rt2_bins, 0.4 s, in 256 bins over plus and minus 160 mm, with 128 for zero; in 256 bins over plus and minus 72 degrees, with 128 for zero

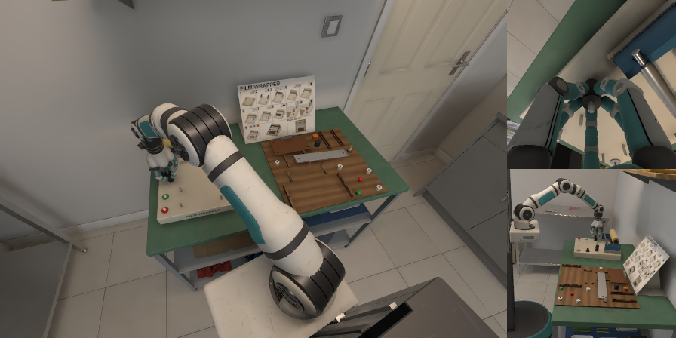R 683 226 99, 0 0 -100, -36 -93 0, 24, tips 0 -20 146, 19 -7 147, 12 16 146, -12 16 146, -19 -6 147. Base. Camera 12 154 818, 57 -29 -77, -45 -89 0

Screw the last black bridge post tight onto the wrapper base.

0 128 129 128 127 128 97 211 128 126 128 131 127 128 129 131 128 127 130 128 125 127 128 128 128 128
